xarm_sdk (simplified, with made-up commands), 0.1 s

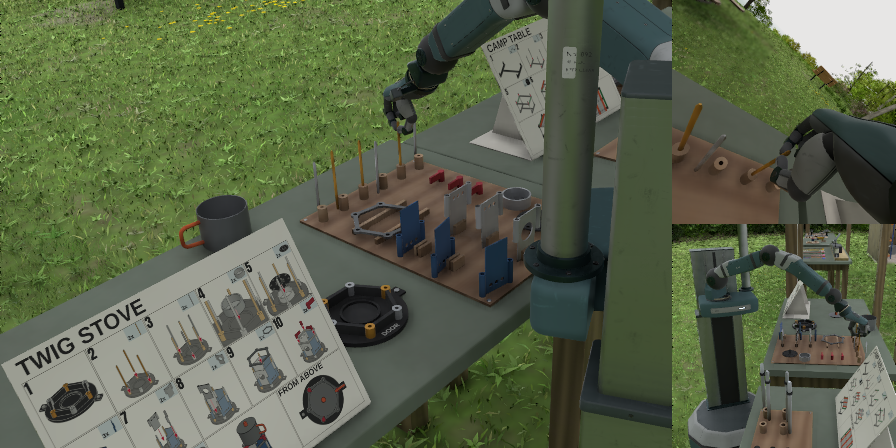R 542 589 100, 7 8 -99, 64 76 10, 0, tips 18 36 106, 19 53 107, 7 44 66. Base. Camera -865 66 737, 78 38 -49, 39 -92 -10
arm.set_servo_cartesian([542.2, 589.0, 100.2, 174.2, 0.1, 139.6])
arm.set_gripper_position(0)
arm.move_thumb(17.8, 36.3, 106.0)
arm.move_index(19.2, 53.1, 107.2)
arm.move_middle(6.5, 43.7, 66.3)
base.move(0.0, 0.0, 0.0)

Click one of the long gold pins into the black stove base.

arm.set_servo_cartesian([542.3, 589.3, 103.4, 174.2, 0.1, 139.6])
arm.move_thumb(18.3, 39.0, 104.9)
arm.move_index(19.4, 50.8, 106.1)
arm.move_middle(6.4, 43.7, 66.5)
base.move(0.1, 0.0, 0.0)
